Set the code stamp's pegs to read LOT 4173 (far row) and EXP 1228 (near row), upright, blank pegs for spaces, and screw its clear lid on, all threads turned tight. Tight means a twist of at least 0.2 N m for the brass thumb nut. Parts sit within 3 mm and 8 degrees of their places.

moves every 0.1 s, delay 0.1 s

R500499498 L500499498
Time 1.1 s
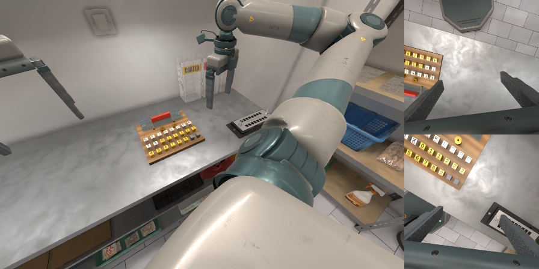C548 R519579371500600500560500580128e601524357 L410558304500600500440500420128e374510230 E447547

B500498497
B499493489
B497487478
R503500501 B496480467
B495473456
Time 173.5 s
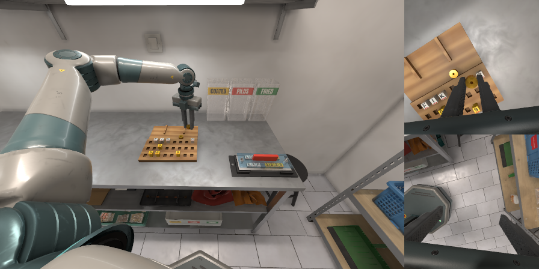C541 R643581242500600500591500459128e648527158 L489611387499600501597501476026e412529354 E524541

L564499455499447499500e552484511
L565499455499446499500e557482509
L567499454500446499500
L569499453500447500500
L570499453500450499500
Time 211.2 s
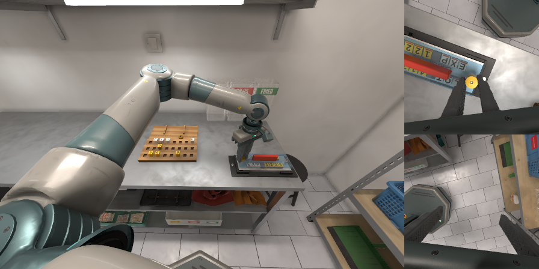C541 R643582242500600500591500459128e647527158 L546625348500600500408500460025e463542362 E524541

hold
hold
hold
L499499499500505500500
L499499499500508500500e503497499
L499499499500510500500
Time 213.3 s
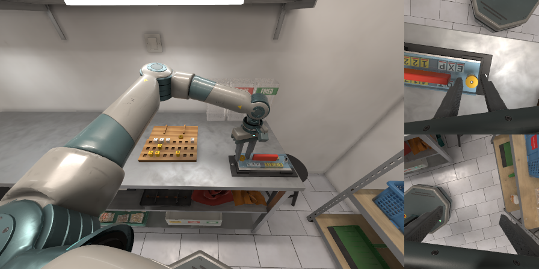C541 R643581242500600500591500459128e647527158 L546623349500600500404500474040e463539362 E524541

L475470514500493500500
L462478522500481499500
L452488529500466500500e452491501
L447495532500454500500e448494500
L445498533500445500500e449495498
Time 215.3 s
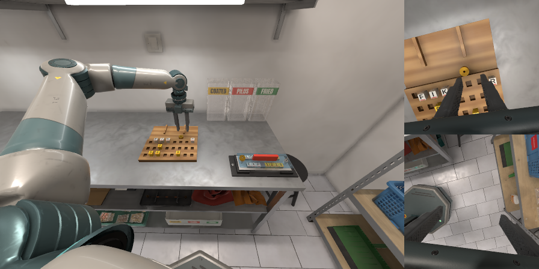C541 R643581242500600500591500459128e648527158 L472621395500600499600500497040e401538352 E524541

L494522503
hold
hold
L499501499
hold
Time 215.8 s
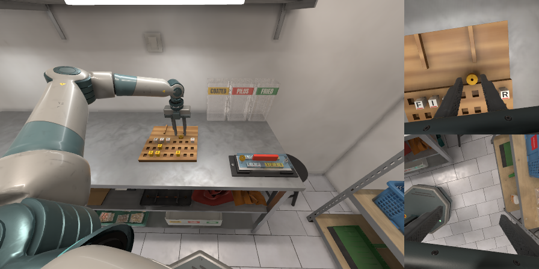C541 R643581242500600500591500459128e648527158 L470628397499600500600501500040e400541352 E524541

L499500499
hold
hold
L500499499
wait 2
L500500498
L500505498500500499500
L500510497
L499514498
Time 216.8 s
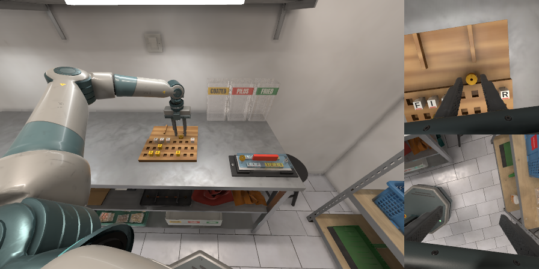C541 R643581242500600500591500459128e648527158 L470630396500600500600500500040e400541352 E524541

L499515498
L500511499
L500506499
hold
L499500499500500500460
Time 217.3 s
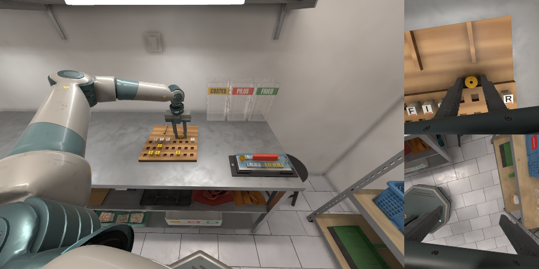C541 R643581242500600500591500459128e648527158 L470634396500600500600500500040e400543352 E524541

Le503496501
hold
hold
hold
hold
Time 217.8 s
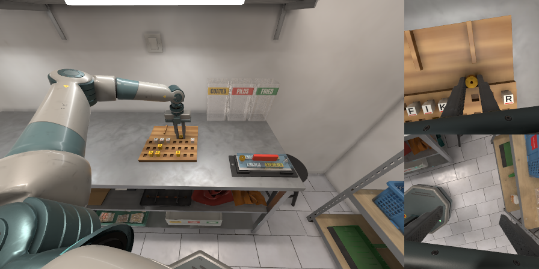C541 R643581242500600500591500459128e648527158 L470635396500600500600500500026e401542352 E524541

L499486500
L501470499
L511449496
L523438490500499500500
L544443482500495500500
L561458475500489500500e542473512
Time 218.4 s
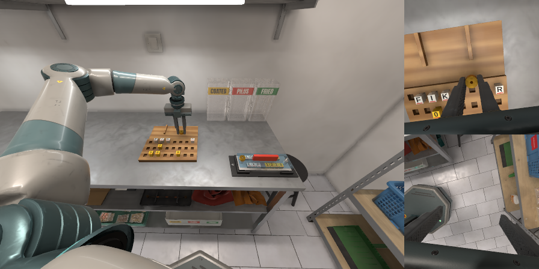C541 R643581242500600500591500459128e648527158 L474619394500600500600500501026e403535352 E524541

L574476471500483500500e556477516
L580489469500478500500e564481517
L582496468500474500500e569487516
L583498467500472499500e573488513
L583499466500469499500e576490509
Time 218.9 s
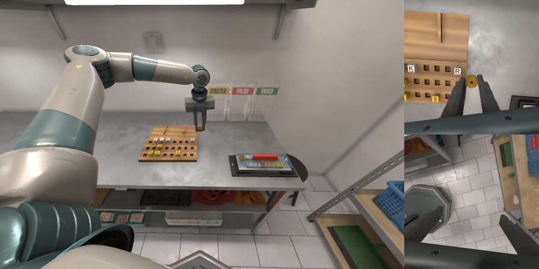C541 R643581242500600500591500459128e648527158 L505611383499600500596501528026e428527358 E524541

L584499466500468499500e578491505
L583500466500467499500e580494501
L584499467500467499500e582494496
L583499467500467499500e582496491
L583499467500468499500e583496485
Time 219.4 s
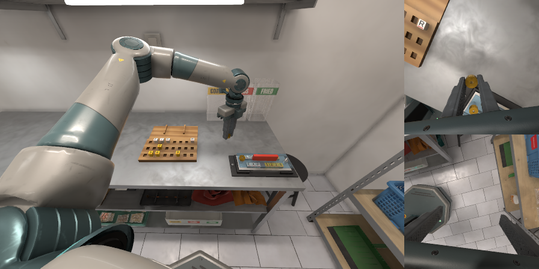C541 R643581242500600500591500459128e647527158 L539611370499600500574501567026e460523358 E524541

L583499467500469499500e583499480
L583499467500471499500e583504476
L583499467501473499500
L583500467501477499500
L580505468501483499500
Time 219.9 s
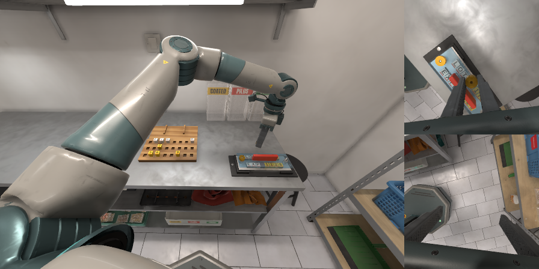C541 R643581242500600500591500459128e647527158 L573611357499600500540501591026e494525348 E524541

L573511471500489499500
L553518479
L532522487
L513518495
hold
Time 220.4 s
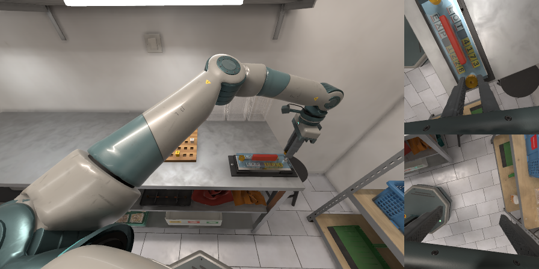C541 R643582242500600500591500459128e647527158 L596618347499600500528501596026e514534338 E524541

hold
hold
hold
hold
L498500500
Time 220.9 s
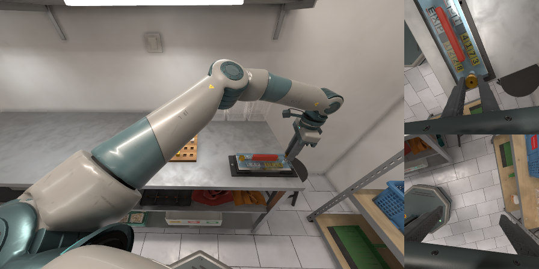C541 R643582242500600500591500459128e647527158 L597619347500600500528500596026e514534338 E524541

L498502500
L498504500
L498505500501500500500
L498506500
L498506499
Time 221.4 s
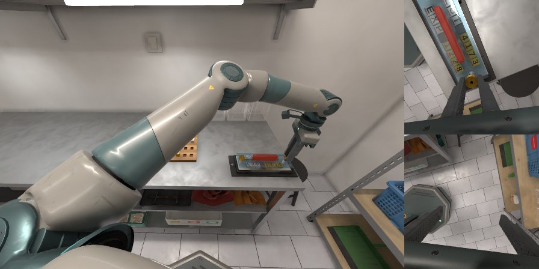C541 R643581242500600500591500459128e647527158 L597621347500600500528500596026e514535338 E524541

L499506499
L499505499
hold
hold
hold
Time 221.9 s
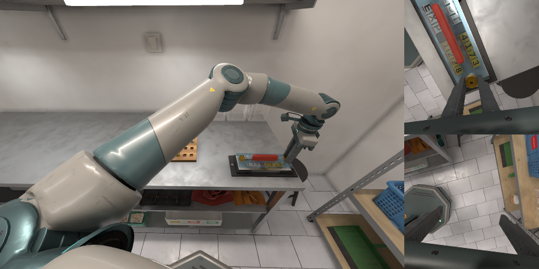C541 R643581242500600500591500459128e647527158 L597623347500600500528500596026e515536338 E524541

hold
hold
L498499500
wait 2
L498499500500517499500
L498499500500535499500
L498499500500554500500
L498499500500566500500
L498499500500572500500
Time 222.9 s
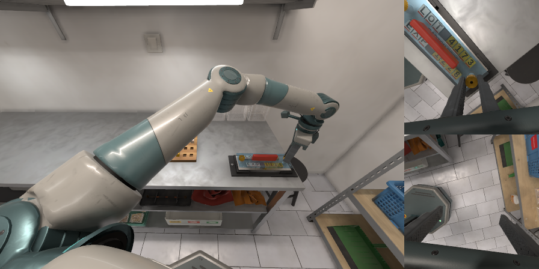C541 R643581242500600500591500459128e647527158 L597623347500600500571500571026e514538339 E524541

L498499500500575500500
L498499500500576500500
L499499499500577500500
L499499499500577500500
L499499499500577500500
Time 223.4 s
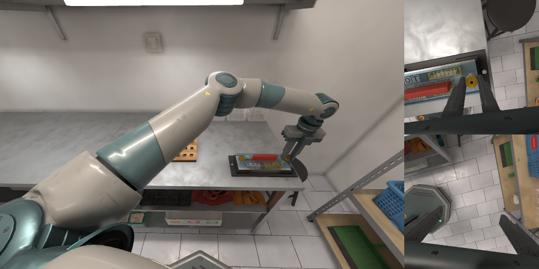C541 R643581242500600500591500459128e647527158 L597623347500600500596500472026e513542340 E524541

L499499499500577500500
L499499499500577500500
L499499499500577500500
L499499499500577500500
L499499499500577500500
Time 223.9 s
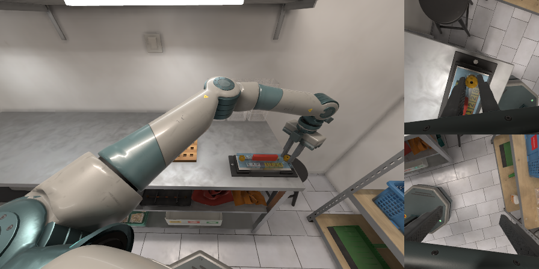C541 R643581242500600500591500459128e647527158 L597624347500600500521500402026e512545341 E524541

L499500499500577500500
L499500499500577500500
L499500499500577500500
L499500498500577500500
L499500498500577500500
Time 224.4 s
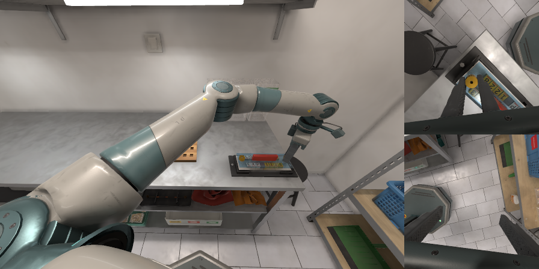C541 R643581242500600500591500459128e647527158 L597624348500600500423500436026e512548341 E524541

L499500498500578500500
L499500498500578500500
L499500498500577500500
L499500498500577500500
L498500498500577500500
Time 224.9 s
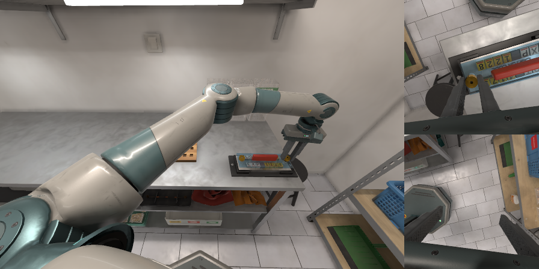C541 R643581242500600500591500459128e647527158 L597624348500600500407500538026e512550342 E524541

L498500498500575500500
L498500499500566500500
L498500499500554501510
L498500499500535500500
hold
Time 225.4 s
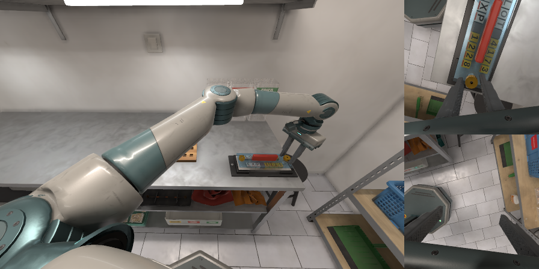C541 R643581242500600500591500459128e647527158 L597624347500600500469500595036e512551342 E524541

L499499499500507500500
L499499499500499500500
L499499499500484500500
L498499499500466500500
L498498500500448500500
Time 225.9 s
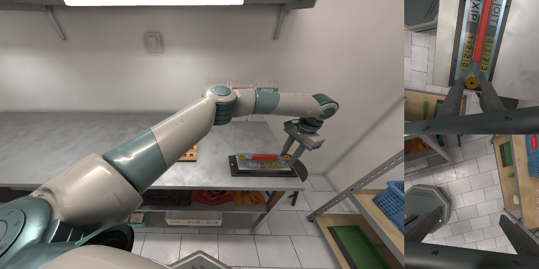C541 R643581242500600500591500459128e647527158 L597624347500600500460500592036e512551342 E524541

L498498500500436500500e505495497
L499498500500430500500
L499499499500427500500
L499499499500426500500
L498499499500426500500
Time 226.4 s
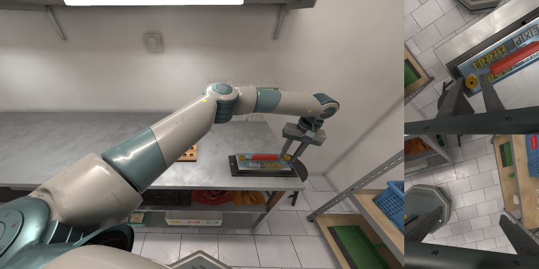C541 R643581242500600500591500459128e647527158 L597624347499600500405499531036e512549341 E524541

L498499499500426500500
L499498499500426500500
L499498499500426500500
L499498500500426500500
L498499500500426500500
